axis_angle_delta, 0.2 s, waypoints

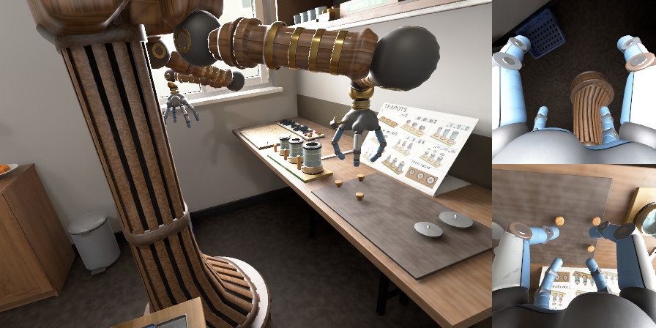R 591 -334 165, 0 1 -100, 83 56 0, 84, tips 0 -52 179, 52 0 179, 0 52 179, -51 0 179. L 267 686 209, 0 0 -100, 100 7 0, 195, tips 0 110 179, 110 0 179, 0 -110 179, -110 0 179. Base. Camera -200 -908 570, 45 80 -39, 84 -52 -12

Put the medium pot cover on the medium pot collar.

right position: -0.7 -5.2 -0.4; rotation: -0.90 0.32 -0.28 0.4; gripper: 8.4; thumb: 0.0 0.0 0.0; index: 0.0 0.0 0.0; middle: 0.0 0.0 0.0; ring: 0.0 0.0 0.0
left position: 0.0 0.0 0.0
base: 0.0 0.0 0.0
